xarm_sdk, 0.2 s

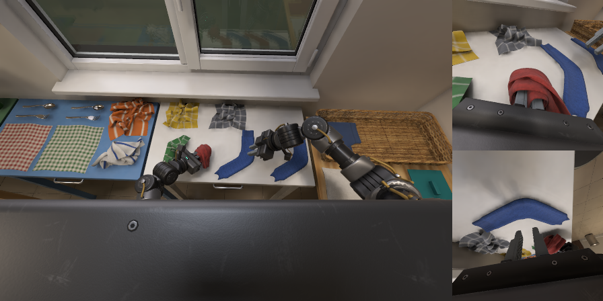R 456 -109 890, 15 51 -85, -96 29 0, 21. L 473 103 841, 64 -62 -45, -69 -72 0, 4. Base. Head 0 64. Camera 112 0 1604, 43 0 -90, 0 -100 0
right.set_servo_cartesian([456.1, -109.5, 890.3, 179.8, 32.3, -107.0])
right.set_gripper_position(166)
left.set_servo_cartesian([472.6, 102.6, 840.5, -179.8, -63.4, -44.0])
left.set_gripper_position(33)
base.move(0.0, 0.0, 0.0)
head.move(0.1, 64.2)

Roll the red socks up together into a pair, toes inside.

left.set_servo_cartesian([463.7, 93.5, 834.6, -179.0, -62.3, -44.7])
left.set_gripper_position(39)
